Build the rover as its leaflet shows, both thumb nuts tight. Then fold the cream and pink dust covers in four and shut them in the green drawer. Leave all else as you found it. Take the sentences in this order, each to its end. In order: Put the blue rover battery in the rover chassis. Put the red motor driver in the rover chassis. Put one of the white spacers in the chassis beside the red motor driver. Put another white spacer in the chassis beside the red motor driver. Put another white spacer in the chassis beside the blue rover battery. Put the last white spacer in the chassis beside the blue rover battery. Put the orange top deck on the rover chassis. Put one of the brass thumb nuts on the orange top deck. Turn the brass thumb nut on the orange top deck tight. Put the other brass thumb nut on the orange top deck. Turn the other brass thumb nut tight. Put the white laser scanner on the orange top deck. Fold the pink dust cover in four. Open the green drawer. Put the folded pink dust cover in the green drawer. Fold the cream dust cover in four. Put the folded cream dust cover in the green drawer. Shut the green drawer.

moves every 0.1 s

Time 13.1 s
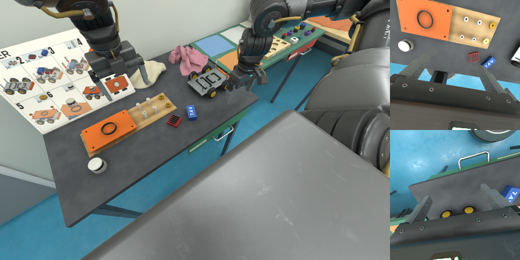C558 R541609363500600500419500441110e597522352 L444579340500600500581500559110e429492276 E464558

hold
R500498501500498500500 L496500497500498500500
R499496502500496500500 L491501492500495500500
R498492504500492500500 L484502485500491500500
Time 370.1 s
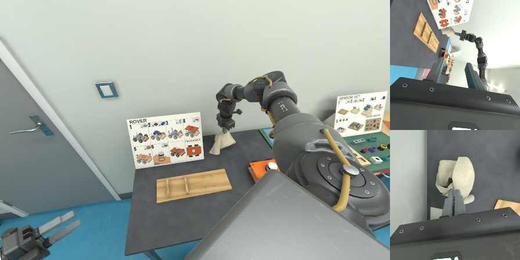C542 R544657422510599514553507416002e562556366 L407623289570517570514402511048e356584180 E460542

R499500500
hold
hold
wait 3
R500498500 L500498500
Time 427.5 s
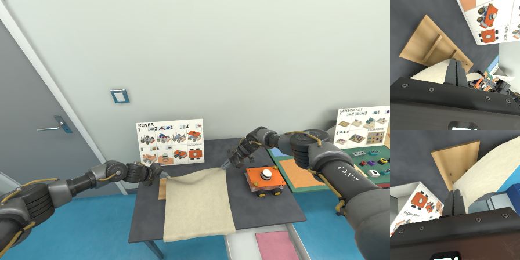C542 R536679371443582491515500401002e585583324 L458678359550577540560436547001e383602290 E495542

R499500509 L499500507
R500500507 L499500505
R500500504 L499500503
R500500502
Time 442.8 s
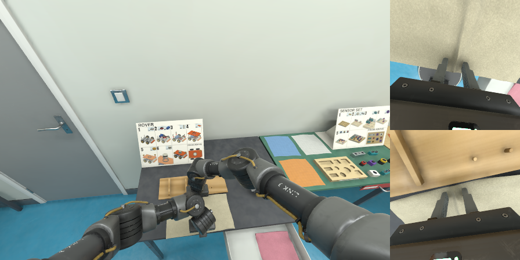C542 R500710339500600500599500511032e539598317 L504710305499599514599500511032e444624285 E495542

hold
hold
R500501500500500500494 L500501500500500500494
hold
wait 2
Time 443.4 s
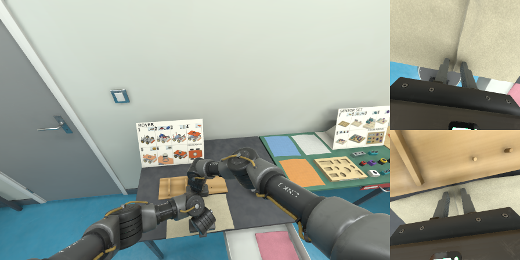C542 R500710339500600500599500511026e539598317 L504710305499599514599500511026e444624285 E495542

R501501500500500500493 L500501500500500500494
hold
hold
R500501500
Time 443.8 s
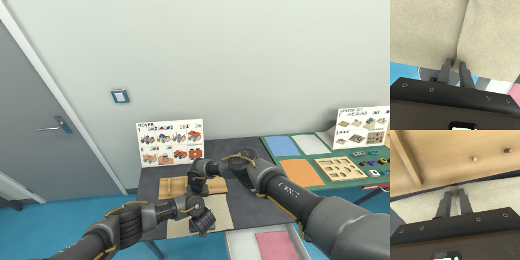C542 R500710339500600500599500511020e539598317 L504710305499599514599500511020e444624285 E495542

R500501500499500500494 L499501500500500500493
hold
hold
hold
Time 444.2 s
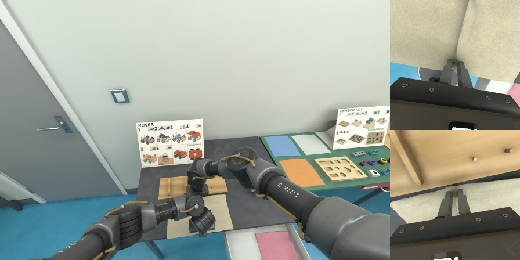C542 R500710339500600500599500511014e538598317 L504710305499599514599500511013e443624285 E495542

R500501500500500500493 L500501499500500500493
R500501500500500500493 L500501499500500500493
R501501500500500500495 L500501500499500500495
hold
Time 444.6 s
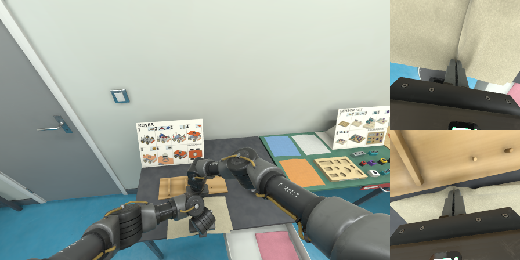C542 R500710339500600500599500511002e539598317 L504710305499599514599500511002e444624285 E495542

hold
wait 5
R500499500 L500499500
R500496500 L500496500501500499500
R500492500 L500492500501500497500
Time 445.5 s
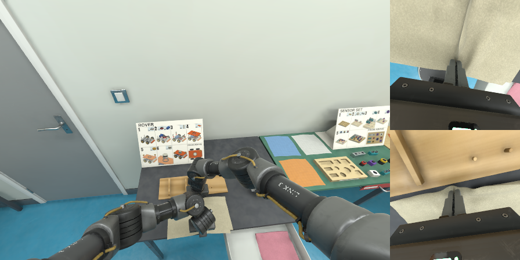C542 R500709339500600500599500511002e539597317 L504709305499599514599499511002e443624285 E495542

R500487500 L500489499500500495500
R500484500 L499485499500500494500
R500482500 L499482500501500494500
R500481500 L500482500501500493500
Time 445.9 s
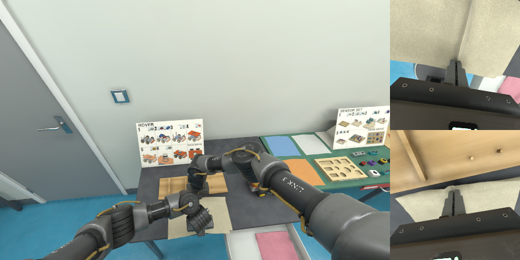C542 R500703339500600500599500511002e542593321 L504703305507599515599491511002e437625285 E495542

R500481500 L501482500501500493500
R501482500 L500482500500500493500e483499503
R500481500 L500481500500500493500e484498503
R500481500 L500481500501499493500e484498501
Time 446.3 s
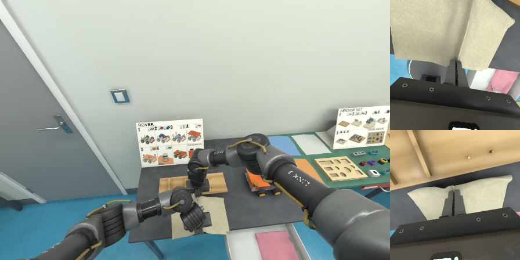C542 R500695339500600500599500511002e546587324 L504695305517597516598481510002e429625285 E495542

R500481500 L500481500501500493500
R500481500500501500500 L500481500501500493500
R500479500 L499480500500501493500
R501478500500501500500 L500479499500501494500
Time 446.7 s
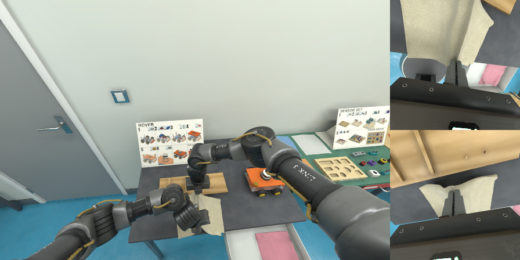C542 R500687339500600500599500510002e548582327 L504687305527595517595472510002e423624285 E495542

R502478500 L499478500500501494500
R501477500500502500500 L500477500501502494500
R501477500 L499477500501502494500
R501476500500502500500 L499476500500502493500
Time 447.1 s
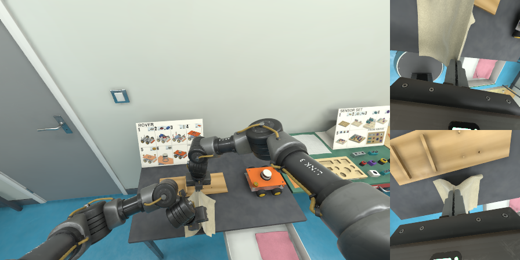C542 R501678339500600500600500508002e551576329 L503678305535592517593464508002e418623286 E495542

R501477500 L499476500500502493500e487493505
R501477500500502500500 L499477500500502493500e485489510
R501477500 L500478499500502494500e485486513
R501479500499502499500 L499479500500501495500e487488509
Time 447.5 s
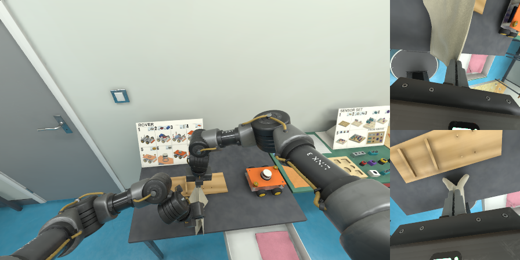C542 R501669339499600501600501506002e554570331 L503669305543589517590456505002e413619289 E495542

R501482500 L499481500500501495500e490492504
R500487500500501500500 L500487499500501496500e492496501
R500492500 L500492500
R500496500 L500496500
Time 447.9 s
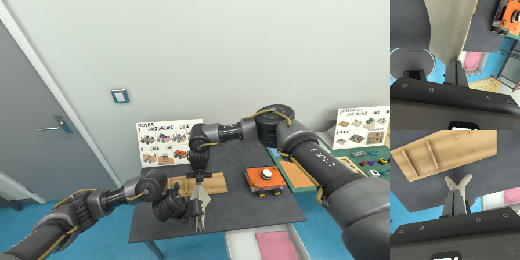C542 R501662339500600500600500505002e555566332 L503662305548586516587450504002e410616291 E495542

L500498500500500499500
hold
hold
hold
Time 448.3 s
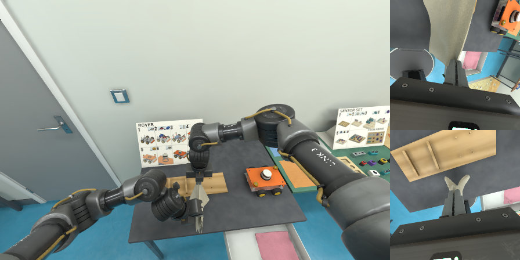C542 R501662339500600500600500505002e555566331 L503662305549586516586450504002e409616291 E495542

R501500499500502500500 L500500500500501500500
R502500499500503500500 L500500500500503501500
R504500498500505500500 L499500501501505502500
R506499498500507500500 L498499501501507503500e501488513
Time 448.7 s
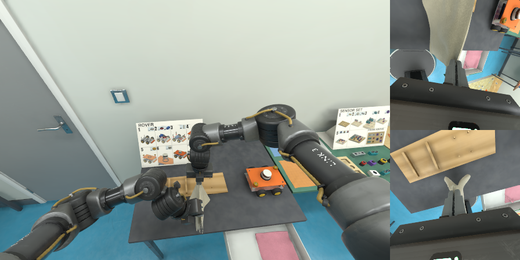C542 R502662339500600500600500502002e556566332 L503662305549586515587451502002e409616292 E495542

R508499497500509500500 L497499500501509504500e500481519
R508498497500510500500 L496498501502511505500e501476522
R509499497500511500500 L496498501502511505500e502476520
R509499497500512500500 L496498501501511505500e503480517
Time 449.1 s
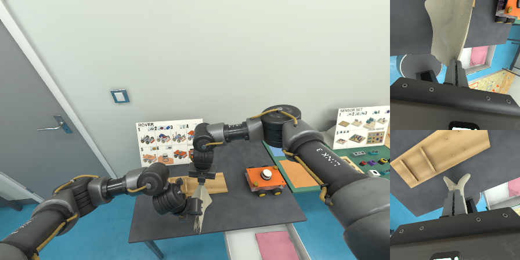C542 R505661338500600500599500487002e560567332 L501661305545589510589457487002e410607299 E495542

R509499496500512500500 L496499500501512505500e504480516
R509498496500511500500 L496499500501512505500e504479516
R509498497499511500500 L496498501501511505500e505481514
R509499497499512500500 L496498501501511505500e506485511
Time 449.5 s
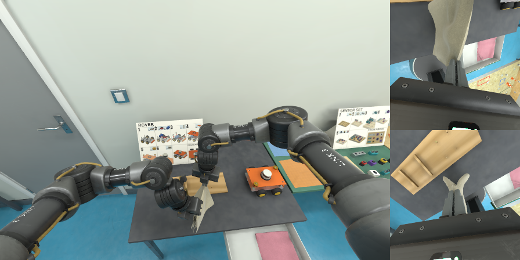C542 R509661337500600500596500472002e564567331 L500661306540591506589462473002e411599306 E495542

R509499497500511500500 L497499501502512504500e507483511
R509498497500511500500e507493501 L497499501502512505500e507479513
R509498497500512500500e505488502 L496498501502512505500
R509498496500512500500e506491501 L496498501501511505500e508480512
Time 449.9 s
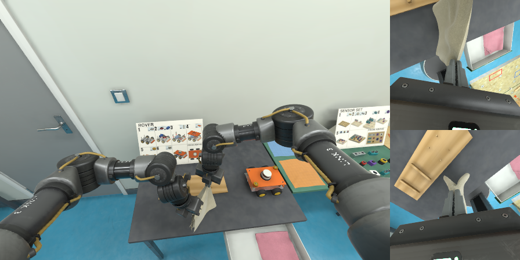C542 R513660335500600500589500455002e567565332 L498660306534594501585470456002e414592310 E495542

R509499496500511500500 L496499501501511505500e509476513
R509498497500511500500 L496498502502511505500
R508499497500510500500 L497498501501510504500
R506499498500508500500 L497499500501508503500
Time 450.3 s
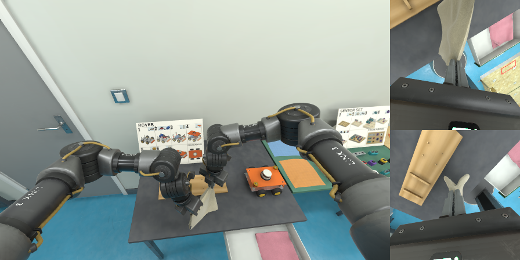C542 R516660334500600500581500441002e571565331 L496660307528596498579476443002e418584314 E495542

R504499498500506500500 L498499500501506503500
R503499498500504500500 L498499500501504502500
hold
L500500500500501500500
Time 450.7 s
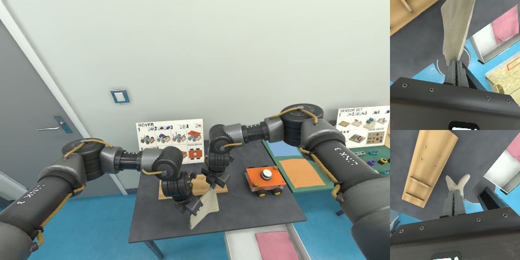C542 R518659333500600500577500437002e573565331 L496659307525597498576479438002e419583315 E495542

hold
hold
hold
B499500494
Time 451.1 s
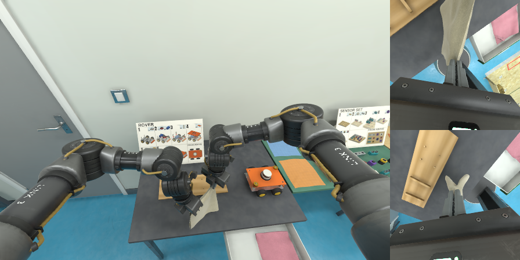C542 R518659333500600500577500437002e573565331 L496659307525597498575479438002e419583315 E495542

B497500484
B494500472
R502500499500501500500 B492500461
B491500450
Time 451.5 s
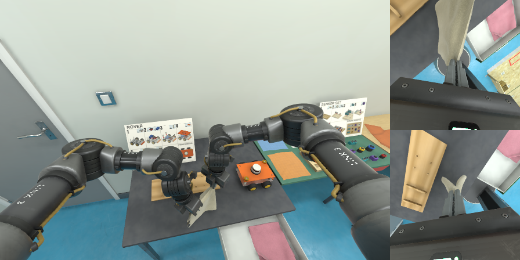C542 R518659333500600500577500436002e573565331 L496659307525597497575479438002e420583315 E495542

R502499499 L502500499 B489501440
B487501433
L501500499 B486501429
R501500499 B485501427
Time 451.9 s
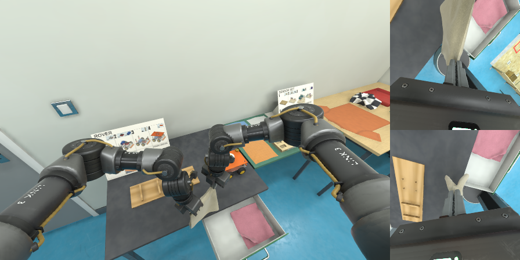C542 R518659333500600500577500436002e573565331 L496660307525597497575479438002e420583315 E495542

B485501424
B485501423
B486501427
B486501431
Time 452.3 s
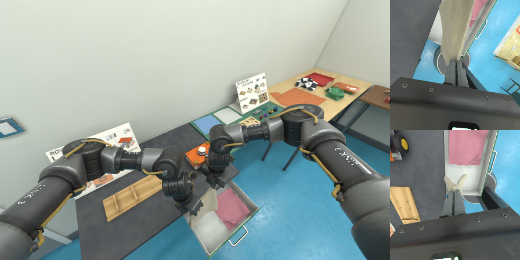C542 R518660333500600500577500436002e569565334 L496659307525597498575479438002e417583313 E495542

B488501438
B490501447
R498499500 B491501456
B493500467
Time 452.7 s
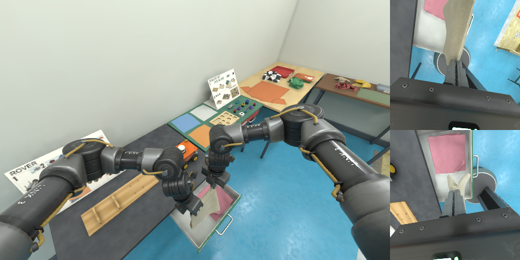C542 R518659333500600500577500436002e571565333 L496659307525597498575479438002e418583315 E495542

L498500500 B496500478
B498500490
R498500501 L498500501
hold
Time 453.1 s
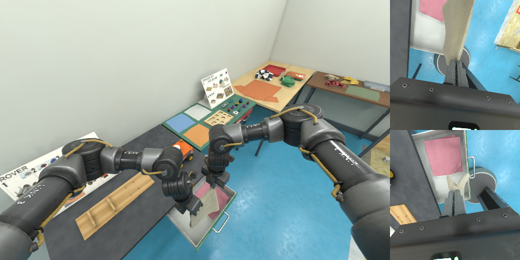C542 R518659333500600500577500436002e572565331 L496659307525597498575479438002e419583315 E495542

hold
hold
hold
hold
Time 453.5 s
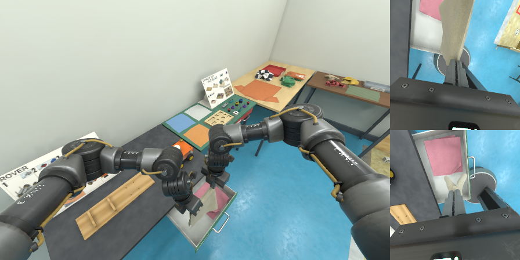C542 R518659334500600500577500436002e572565331 L496659307525597498575479438002e419583315 E495542

hold
hold
hold
hold
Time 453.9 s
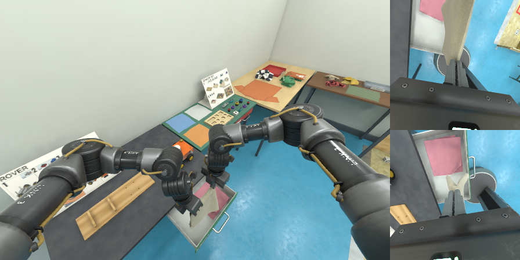C542 R518659333500600500577500436002e573565331 L496659307525597498575479438002e420583315 E495542

hold
hold
hold
hold
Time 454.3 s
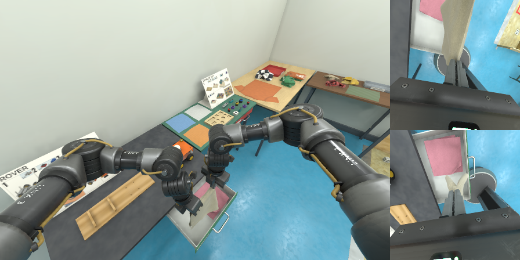C542 R518659333500600500577500436002e572565331 L496659307525597498575479438002e419583315 E495542

hold
hold
hold
hold
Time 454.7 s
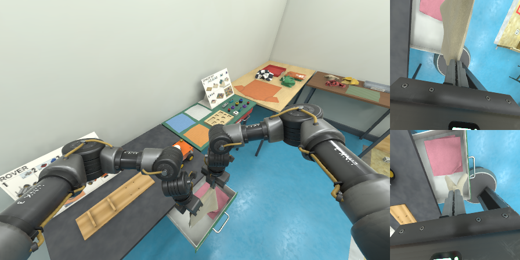C542 R518659333500600500577500436002e572565331 L496659307525597498575479438002e419583315 E495542

hold
hold
hold
hold
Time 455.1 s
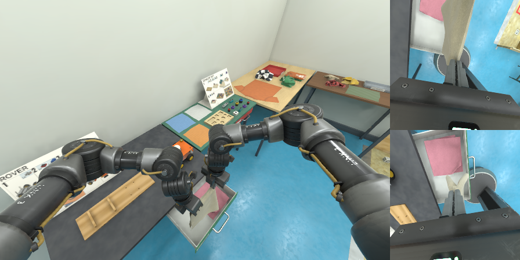C542 R518659333500600500577500436002e573565331 L496659307525597498575479438002e419583315 E495542

hold
hold
hold
hold
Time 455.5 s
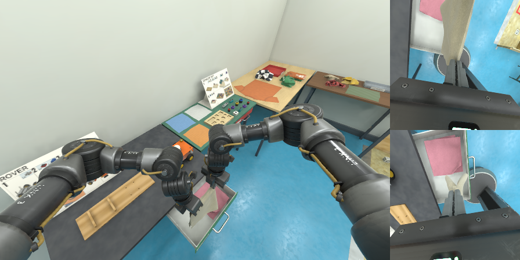C542 R518659333500600500577500436002e573565331 L496659307525597498575479438002e419583315 E495542

hold
hold
R500503499 L500503499
R501507499 L501507499501501501500
R502514498500501500500 L501513499502501503500
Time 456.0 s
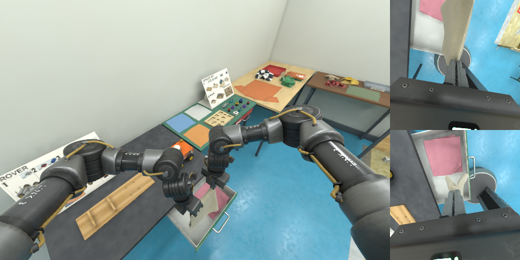C542 R518661333500600500577500436002e573566331 L496661307524597498575480437002e420584315 E495542

R503518497 L502518498503501504500
R504522497500501500500 L502522497504501504500
R504522497501501500500 L503523497504501504500
R503523496501502500500 L502523498504502504500
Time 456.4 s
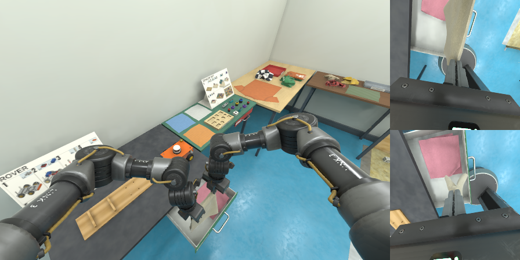C542 R519670332500600500576500435002e573572330 L497671306518598503575488435002e425589313 E495542

R503523497 L502523497504502505500
R503523497500501500500 L502522498504501505500
R504523496500501500500 L502523497504501504500
R504522496 L502522497504501503500
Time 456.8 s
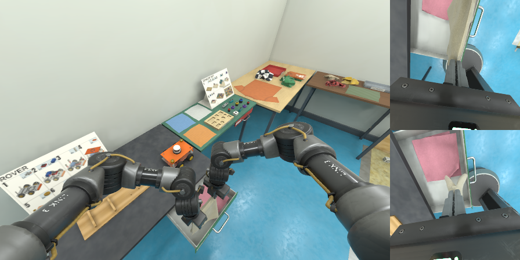C542 R521680330500600500575500433002e573579328 L498680305512599508574496433002e431594311 E495542

R504520496500501500500 L503520496503501503500
R505517495 L505516496502501503500
R506514495 L505514495e511506496
R507512494 L506512494e508506496
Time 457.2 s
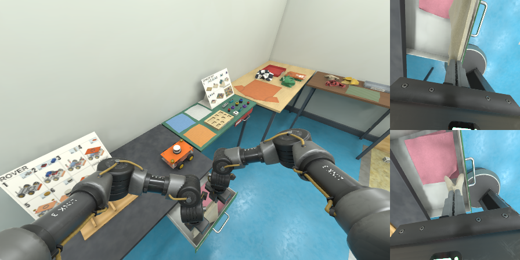C542 R523687329500600500574500433002e574584326 L500687303509599510574500433002e436598309 E495542

R507512494 L506511494e507506496
R506511494 L506511494
R506511494 L506511494
R505511495500501501500 L505511495
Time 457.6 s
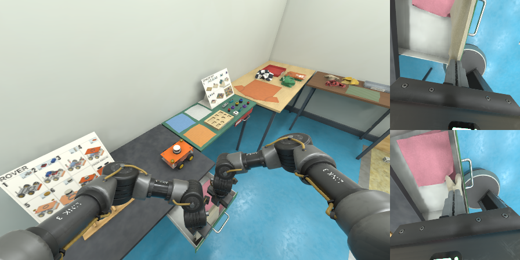C542 R526692326500600500574500433002e576587324 L502692301509599510574500433002e439601307 E495542

R504511497501501501500 L503511497501500500500
R501511500501500501500 L500511500501500501500
R496511503501500501500e496504499 L496511503502500501500
R493510506502500502500 L493510506502500502500
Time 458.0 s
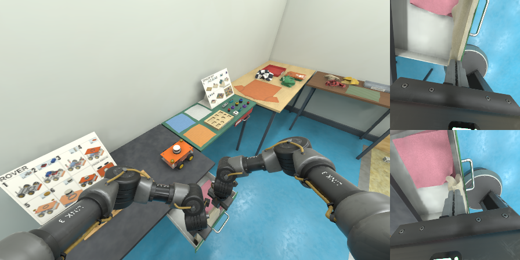C542 R525696327498600501574502433002e576590323 L502696301508599512574502433002e440603305 E495542

R491510508502500502500 L492510507502500502500
R491510507502500502500 L492510507502500502500
R492510508502500502500 L491511507502500502500
R492510508502500502500 L492511507502500502500
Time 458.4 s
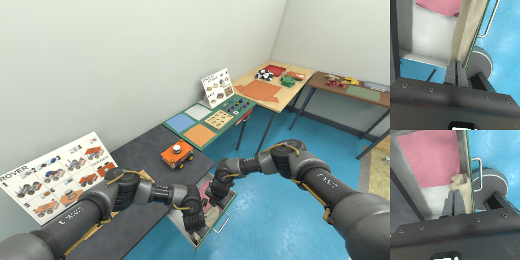C542 R522700329496600503574505433002e573593322 L499700304506599514574505433002e440605304 E495542

R492510507502500502500 L491510508502500502500
R491509507503500502500 L491509507502500502500
R492509507502500502500 L492509507502500502500
R494507505501500502500 L494507505
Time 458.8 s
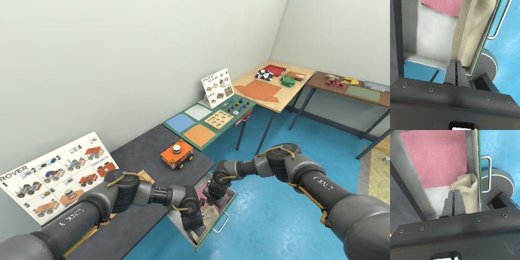C542 R518705333493600506574509433002e571595321 L495705307502599517574510433002e439606303 E495542

R497505503501500501500 L496504504
R498502502 L498502502
hold
L500500499500501501500
